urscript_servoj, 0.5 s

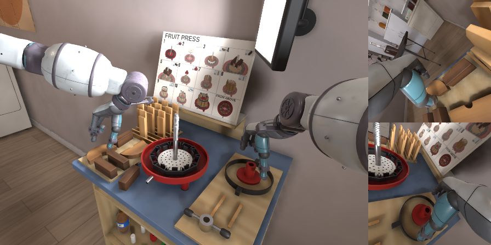R joints 91 33 -98 73 92 -36 -13, 837 -95 85, 0 0 -100, 66 75 0, 85, tips 21 -13 152, 22 130 153, 8 54 93. L joints 82 47 -91 88 68 -115 134, 596 381 59, -39 -6 -92, 16 -99 0, 39, tips 22 -17 153, 22 -99 154, 9 -54 93. Torso joints 535. Base. Camera 273 -244 489, 70 54 -47, 63 -78 5
servoj([1.5818, 0.5838, -1.7035, 1.2682, 1.5979, -0.6212, -0.2257]) # right
rq_move(73) # right
set_thumb([0.021, -0.013, 0.152]) # right
set_index([0.022, 0.130, 0.153]) # right
set_middle([0.008, 0.054, 0.093]) # right
servoj([1.4251, 0.8260, -1.5835, 1.5404, 1.1785, -2.0063, 2.3431]) # left
rq_move(171) # left
set_thumb([0.022, -0.017, 0.153]) # left
set_index([0.022, -0.099, 0.154]) # left
set_middle([0.009, -0.054, 0.093]) # left
set_torso([0.535])
set_base([0.000, 0.000, 0.0000])

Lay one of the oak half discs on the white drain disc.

servoj([1.5873, 0.5867, -1.7040, 1.2747, 1.5935, -0.6217, -0.2194]) # right
rq_move(72) # right
set_index([0.022, 0.129, 0.152]) # right
servoj([1.4756, 0.8004, -1.7005, 1.5028, 1.2267, -1.9320, 2.3577]) # left
rq_move(177) # left
set_thumb([0.022, -0.020, 0.153]) # left
set_index([0.022, -0.096, 0.154]) # left
set_torso([0.534])
